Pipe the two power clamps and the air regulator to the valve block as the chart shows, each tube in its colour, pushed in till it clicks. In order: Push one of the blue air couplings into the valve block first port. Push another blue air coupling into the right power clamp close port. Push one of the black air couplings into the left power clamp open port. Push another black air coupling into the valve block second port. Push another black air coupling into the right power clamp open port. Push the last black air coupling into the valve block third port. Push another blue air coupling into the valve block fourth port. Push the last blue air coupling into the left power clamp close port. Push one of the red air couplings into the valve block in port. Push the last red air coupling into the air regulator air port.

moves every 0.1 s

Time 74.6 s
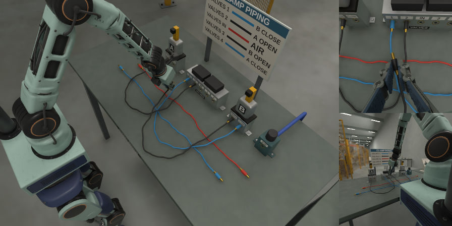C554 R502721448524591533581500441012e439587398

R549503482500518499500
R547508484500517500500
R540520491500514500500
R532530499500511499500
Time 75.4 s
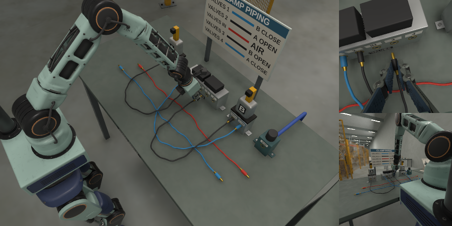C554 R530736444533591524559499419012e453604410

R500499500
hold
hold
hold
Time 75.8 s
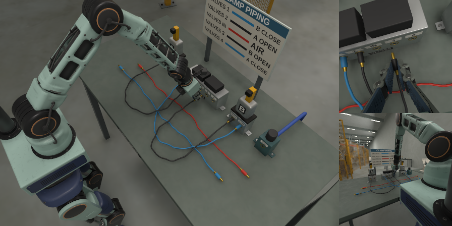C554 R530736444533591524559499420012e454604410

R499500500
hold
hold
R507500499
R513499498
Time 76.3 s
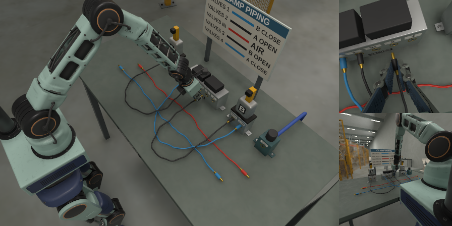C554 R532736444533591524559499420012e454604410

R513500500
R510500504
R507500505
R506500505
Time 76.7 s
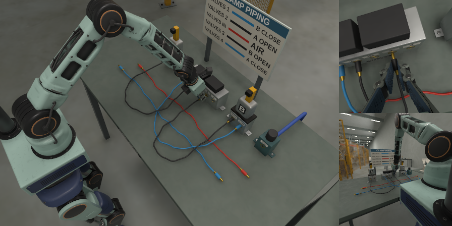C554 R536736445533591524560500420012e455607411

R506499505
R506498505501500499500
R505499504
hold
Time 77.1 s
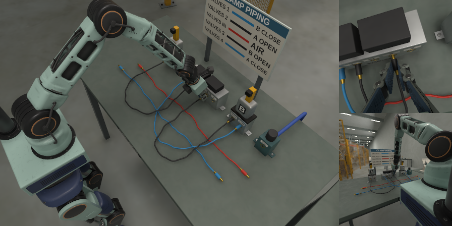C554 R538736446533591524559500420012e456608412

hold
hold
R503498503
R505498504501500499500
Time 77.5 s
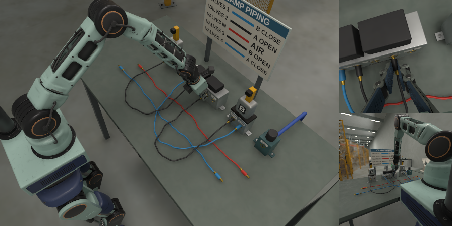C554 R538736446533591524559500420012e456609413

R508498506501500498500
R510498508502500497500
R513497510
R515496512503500496500
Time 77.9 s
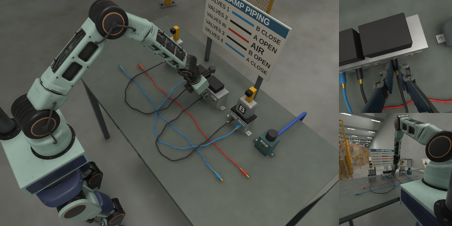C554 R539736447533591525559500420012e456610413

R512497510
R512497509502500497500
R508498506500500498500
R503499503500500499500
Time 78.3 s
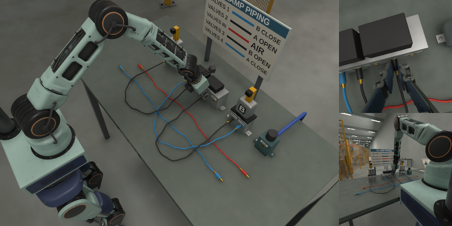C554 R540736447533591524559500420012e456610414

R501500501500500500500
R499500500e497500503
R499500500500500500500e497501504
Re499501502
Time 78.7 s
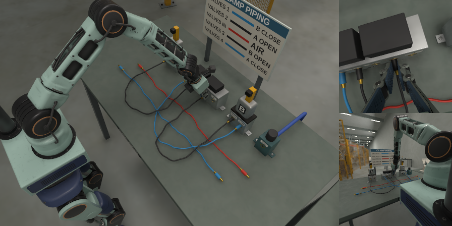C554 R540736447533591524559500420012e455610414

hold
hold
R499500499500500501517
hold
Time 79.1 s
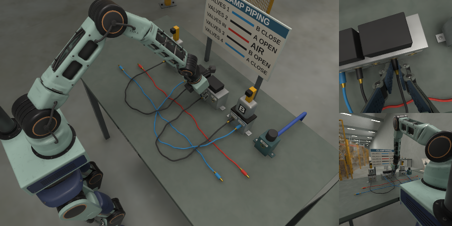C554 R539736447533591524559500419018e455610414

R499500500
hold
hold
hold
R498492497
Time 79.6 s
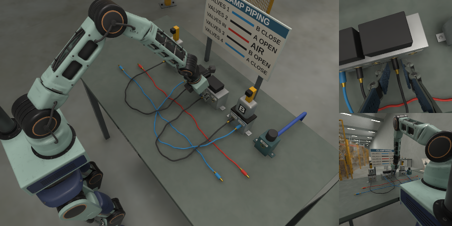C554 R539736447533591524559500420029e455610414

R493479493
R489469485500502500500
R489468477499507500500
R492475471499512500500
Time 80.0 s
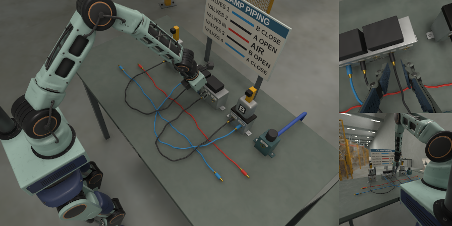C554 R535724441534591523555500417029e448601411

R497487469500515500500
R501496468500517500500
R502501467499518501500
R503503468499518500500
